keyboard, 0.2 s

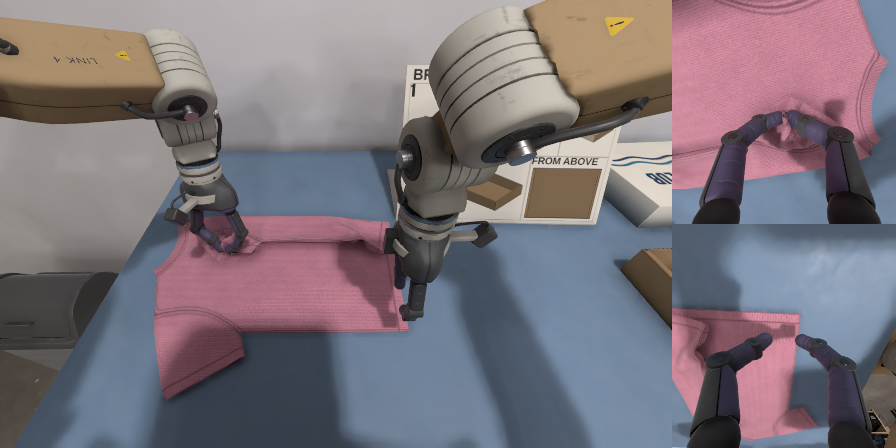R 98 375 227, 0 100 0, 1 0 -100, 26, tips 0 -22 146, 0 21 147. L -203 411 347, 0 99 -13, -98 3 20, 0, tips 0 10 143, 0 -7 142. Base. Head 0 45. Camera 1243, 0 71 70, 100 0 0

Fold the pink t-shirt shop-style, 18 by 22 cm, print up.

L> a3 r2 s5 i1
